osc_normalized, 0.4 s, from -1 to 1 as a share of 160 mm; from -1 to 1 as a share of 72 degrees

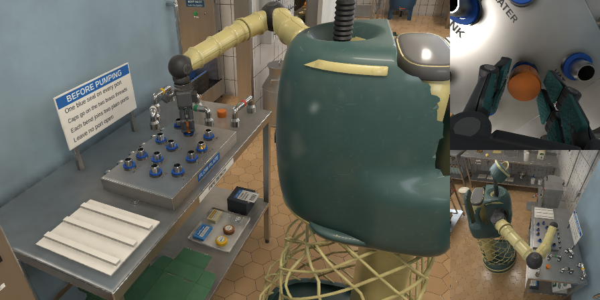R 595 -282 88, 0 0 -100, 40 -92 0, 49. Base. Camera 51 925 750, 27 -81 -51, -96 -28 -6

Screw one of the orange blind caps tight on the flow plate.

[-0.002, 0.002, -0.002, 0.000, 0.000, 0.060, 0.48, 0.000, 0.000, 0.000]
